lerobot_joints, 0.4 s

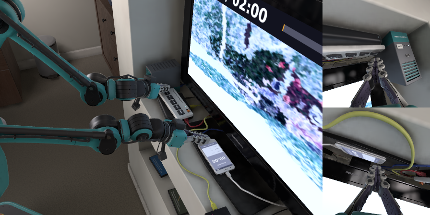R joints -37 72 109 7 30 -15, 793 420 56, 65 57 -50, -70 71 -11, 0. L joints 24 40 140 -54 57 68, 579 610 79, 22 84 -50, -97 26 1, 0. Torso joints 153. Camera 889 -229 757, -27 70 -66, 93 37 1
{"right_j1.pos": -37.2, "right_j2.pos": 72.5, "right_j3.pos": 109.5, "right_j4.pos": 7.0, "right_j5.pos": 30.0, "right_j6.pos": -15.2, "right_grip.pos": 0, "left_j1.pos": 23.8, "left_j2.pos": 39.8, "left_j3.pos": 140.4, "left_j4.pos": -53.9, "left_j5.pos": 57.2, "left_j6.pos": 68.2, "left_grip.pos": 0, "t1.pos": 153.0}

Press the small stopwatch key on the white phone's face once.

{"right_j1.pos": -37.3, "right_j2.pos": 74.0, "right_j3.pos": 108.3, "right_j4.pos": 7.1, "right_j5.pos": 29.8, "right_j6.pos": -15.1, "right_grip.pos": 0, "left_j1.pos": 22.9, "left_j2.pos": 36.6, "left_j3.pos": 139.9, "left_j4.pos": -54.2, "left_j5.pos": 57.9, "left_j6.pos": 68.9, "left_grip.pos": 0, "t1.pos": 153.0}
